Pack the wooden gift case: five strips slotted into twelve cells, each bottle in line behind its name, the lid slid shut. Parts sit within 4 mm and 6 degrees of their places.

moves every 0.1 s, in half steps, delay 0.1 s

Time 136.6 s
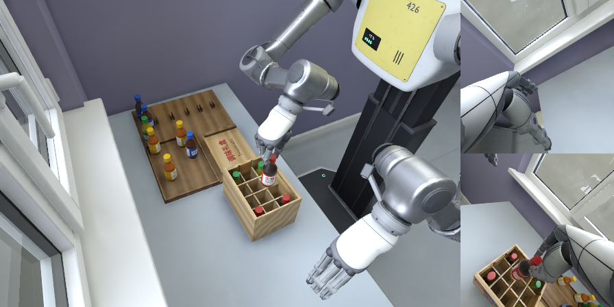C549 R529665389499600501428500431009t516533634i517567635m507548568r488546560e524651484 L553655314500600500581500558104t509510633i525388635m507387635r489387631e639661341

R514514467498492498500t501518494e479464483
R507508488t501518495e486480495
Rt501518495
Rt501518495
R500496502498500500500t501518494
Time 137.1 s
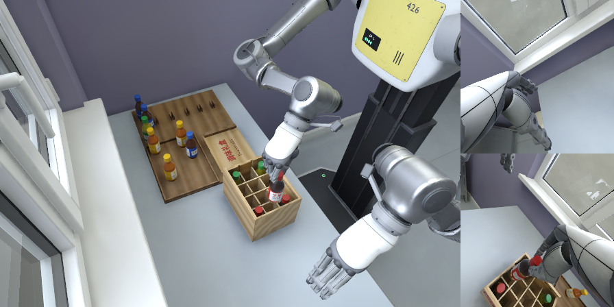C549 R533669380500600501431501427009t516533634i517567635m507548568r488546560e520643479 L553655314500600500581500558104t509510633i525388635m507387635r489387631e639661341

R500498502t501518494
R502510502498500500500t501518494
R502524504498500502500t501518494
R502538504t501518494
R502548504t501518494
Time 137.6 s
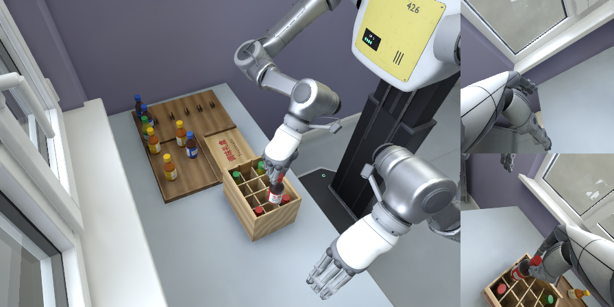C549 R533671380499600500431499427009t516533634i517567635m507548568r488546560e520644480 L553655314500600500581500558104t509510633i525388635m507387635r489387631e639661341

R502552504t501518495
R500554502t501518495e509516511
R502556502t501518495e509516511
R500560504t501518494e513520513
R500568504498500500500t501518494e517526515
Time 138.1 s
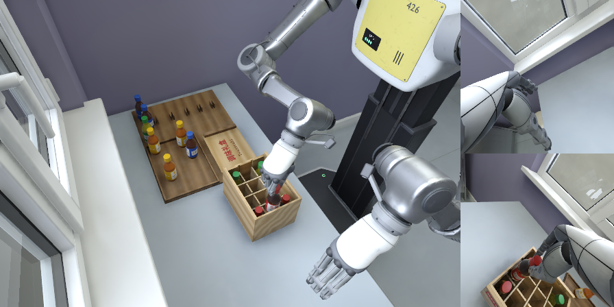C549 R533686380499600500432499427009t516533634i517567635m507548568r488546560e524650483 L553655314500600500581500558104t509510633i525388635m507387635r489387631e639661341

R500572506496500500500t501518494e519526517
R502562506496500498500t500518494e517524515
R502546506t500518494e513518513
R500534504t500518495e512512507
R500526504t500518494e508508504
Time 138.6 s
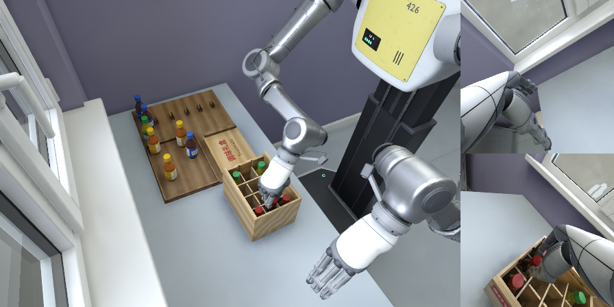C549 R532703381500600499432499427009t516533634i517567635m507548568r488546560e528656487 L553655314500600500581500558104t509510633i525388635m507387635r489387631e639661341

R502516504498500500500t500518494e504504502
Rt500518494
Rt500518495
Rt500518495
Rt500518495
Rt500518494
Rt500518494
R500496504t500518494
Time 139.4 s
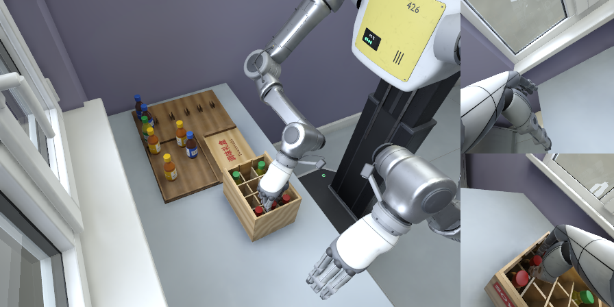C549 R532707381500600498432499427009t516533634i517567635m507548568r488546560e529657488 L553655314500600500581500558104t509510633i525388635m507387635r489387631e639661341

Rt500518495
R500496502t500518494
Rt500518494
Rt500518494
R502498502t500509498i502491498
Rt500500501i500499500
Rt500499500i500501500
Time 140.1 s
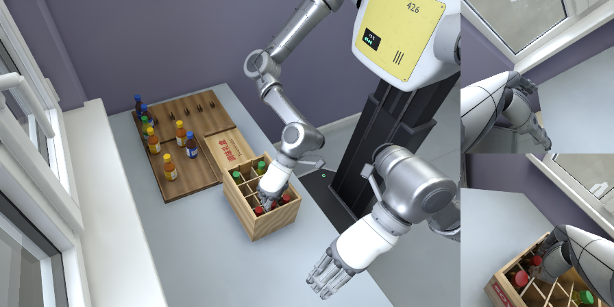C549 R532707381500600498432499427009t516533634i517567635m507548568r488546560e529657488 L553655314500600500581500558104t509510633i525388635m507387635r489387631e639661341

hold
Rt500500499i500501499
Rt500499500
Rt500497500i500503500
hold
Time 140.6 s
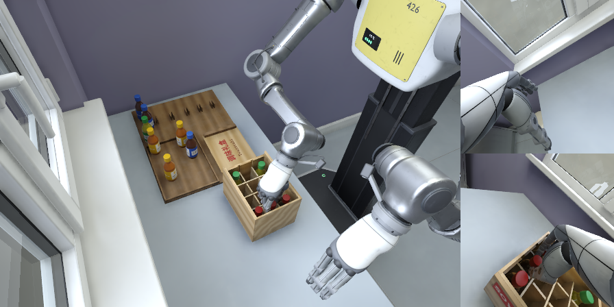C549 R532707381500600498432499427013t515530634i517570635m507548568r488546560e529657488 L553655314500600500581500558104t509510633i525388635m507387635r489387631e639661341

R500488504
R500468504m500499503r500499503
R493446510t500501500m500499507r501498506
R481426519500502500500m500498508r501498508
R458432538m500500507r501498507e458468528
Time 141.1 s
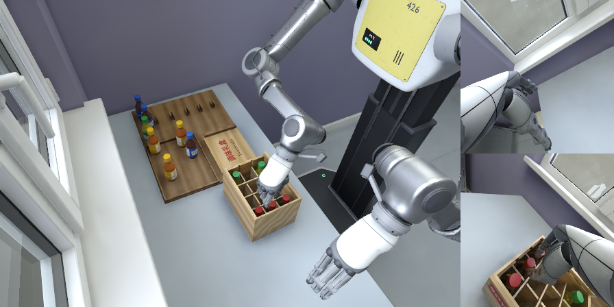C549 R531699382500600497431498427015t515528634i517572636m507547572r489545564e527656488 L553655314500600500581500558104t509510633i525388635m507387635r489387631e639661341

R437458556m500500505r500499505e455468551
R420482569502500500500
R416494573m500500502r500500502
R418500573m500500502r500500501
R418502571500502500500e476474575
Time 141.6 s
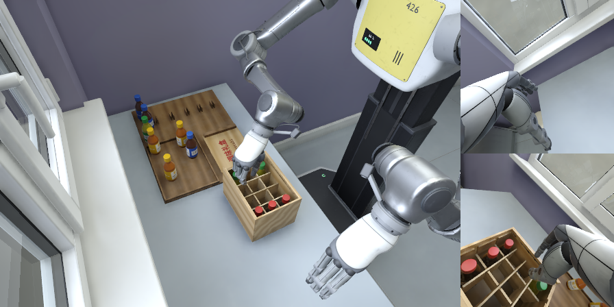C549 R512692398500600498431499428014t515529634i517572636m507547579r489543571e518649503 L553655314500600500582500558104t509510633i525388635m507387635r489387631e639661341

R416502571e478470573
R416502573e482470569
R416502573500502500500e486470567
R418502573e488468561
R418502573
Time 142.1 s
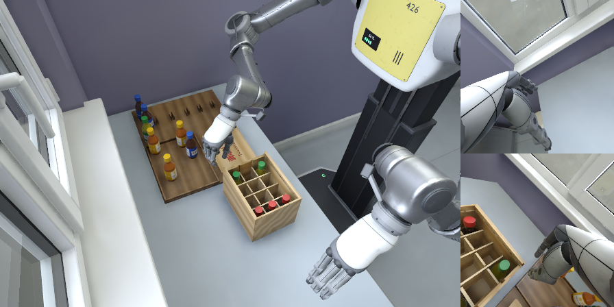C549 R490692416500600498430499429014t515529634i517572636m507547580r489543571e512642523 L553655314500600500581500558104t509510633i525388635m507387635r489387631e639661341

R418500573
R416500573502502500500
R418502571
R418500571
R418500571e492464534
